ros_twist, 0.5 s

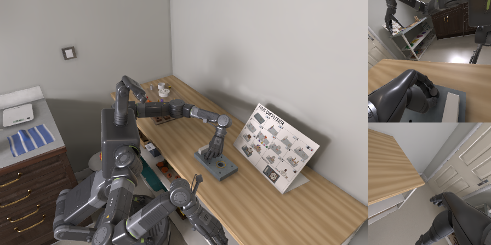R 301 -604 182, 0 0 -100, 70 -72 0, 96, tips 15 -12 123, 21 106 124, 4 106 125, -13 107 122, -28 104 102. L 494 -99 47, -25 11 -96, 50 87 -3, 8, tips 17 -32 125, 25 -64 127, 6 -45 121, -10 -43 56, -22 -41 51. Base. Camera 90 -1040 1033, 22 78 -59, 96 -28 -1

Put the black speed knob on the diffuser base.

right_twist: {linear: {x: 0.000, y: 0.000, z: 0.000}, angular: {x: 0.00, y: 0.00, z: 0.00}}
right_gripper: {position: 0.096}
right_thumb: {thumb_x: 0.000, thumb_y: 0.000, thumb_z: 0.000}
right_index: {index_x: 0.000, index_y: 0.000, index_z: 0.000}
right_middle: {middle_x: 0.000, middle_y: 0.000, middle_z: 0.000}
right_ring: {ring_x: 0.000, ring_y: 0.000, ring_z: 0.000}
right_little: {little_x: 0.000, little_y: 0.000, little_z: 0.000}
left_twist: {linear: {x: 0.001, y: 0.000, z: 0.001}, angular: {x: 0.00, y: 0.00, z: 0.00}}
left_gripper: {position: 0.030}
left_thumb: {thumb_x: -0.002, thumb_y: 0.024, thumb_z: 0.000}
left_index: {index_x: 0.000, index_y: -0.019, index_z: -0.001}
left_middle: {middle_x: 0.000, middle_y: -0.039, middle_z: 0.006}
left_ring: {ring_x: 0.000, ring_y: 0.002, ring_z: 0.005}
left_little: {little_x: 0.001, little_y: 0.004, little_z: 0.005}
cmd_vel: {linear: {x: 0.000, y: 0.000}, angular: {z: 0.000}}
